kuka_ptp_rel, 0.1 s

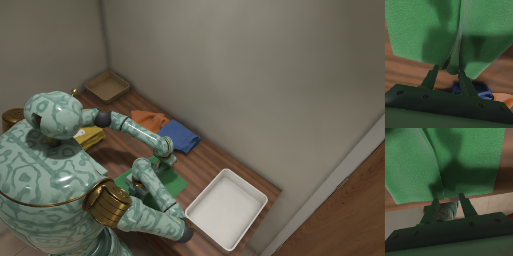R joints 41 38 -68 132 103 -129 -53, 264 -129 49, -16 5 -99, 0 -100 -5, 48. L joints 78 -14 -97 60 90 -95 -74, 487 -115 50, 21 5 -98, 0 100 5, 48. Torso joints 319. Base. Camera -142 -610 1249, 57 34 -75, 61 -79 10

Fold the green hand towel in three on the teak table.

R: PTP_REL {A1 2.04, A2 0.15, A3 -0.30, A4 1.15, A5 3.40, A6 -1.87, A7 2.94}
R: GRIP(51.0)
L: PTP_REL {A1 1.52, A2 0.25, A3 0.02, A4 1.14, A5 1.57, A6 -0.18, A7 0.66}
L: GRIP(51.1)
